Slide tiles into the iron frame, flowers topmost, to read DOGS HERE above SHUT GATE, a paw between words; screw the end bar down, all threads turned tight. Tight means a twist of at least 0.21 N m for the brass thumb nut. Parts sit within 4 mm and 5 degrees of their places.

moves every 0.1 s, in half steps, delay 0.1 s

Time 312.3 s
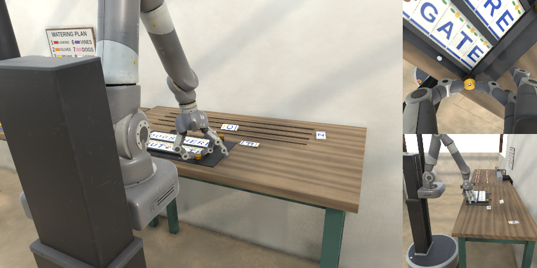C522 R490617497512599501599488510020t500477659i530594676m500520660r470594677e456467445

R501504496498570499500
R501504496498528499500
hold
hold
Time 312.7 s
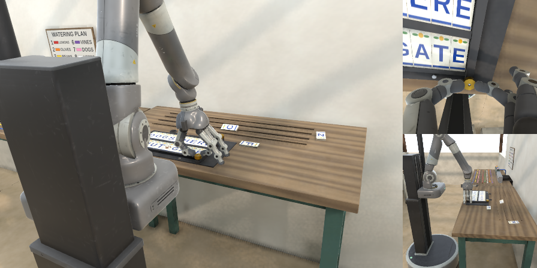C522 R490617497511599495592488462018t500477658i530594676m500519660r470594677e455468449

hold
R501504496500540500500
R501504496500574500500
R501504496499554502500
R500504494497522500500
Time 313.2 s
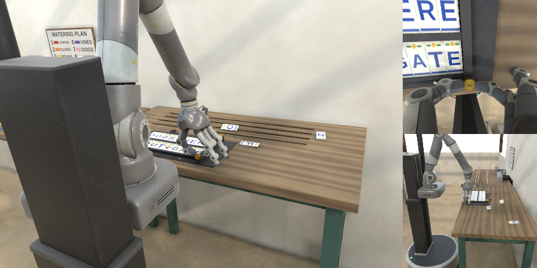C522 R490617497510599493578488439019t500477658i530594676m500520660r470594677e455468450

hold
R498506493500504500500
hold
hold
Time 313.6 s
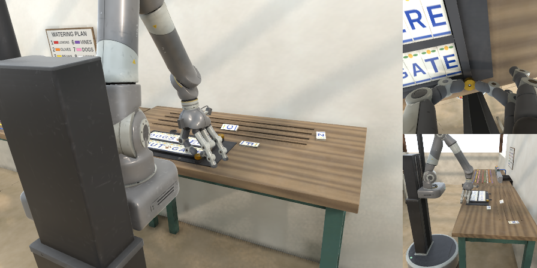C522 R490617498509599492573488433019t500477658i530594676m500520660r470594677e454469451

R498506493497542500500
R498506493499574502500
R495506490499556502500
hold
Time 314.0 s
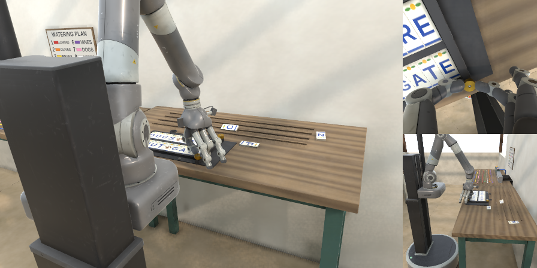C522 R491617498506599490553488416019t500477658i530594676m500520660r470594677e454469453

Rm500471481
hold
hold
Rt500509495m500484492
R488504490t500501500m500499500
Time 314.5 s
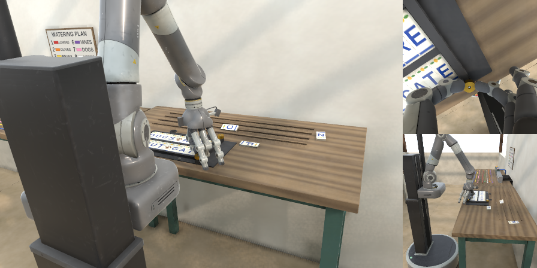C522 R491617498506599490546489412019t500478658i530594676m500520660r470594677e454469453

Rt500498500m500501500
Rt500497500m500503500
Rt500496499m500504500
Rt500492501i500509496m500509500r500509496
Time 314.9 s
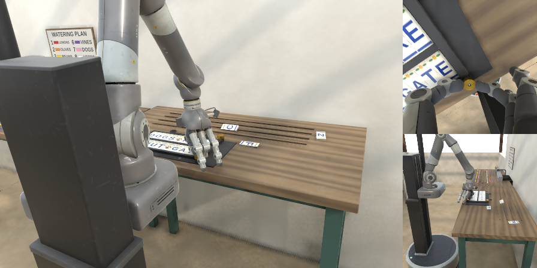C522 R490617497505599489545488411022t500475658i530594676m500521660r470594677e454469453

Rt500484501i500517491m500515503r500517491
Rt500482509i500517491m500518512r500518489
Rt500486510i500516489m500514511r500514490
Rt500493509i500514489m500508508r500513491
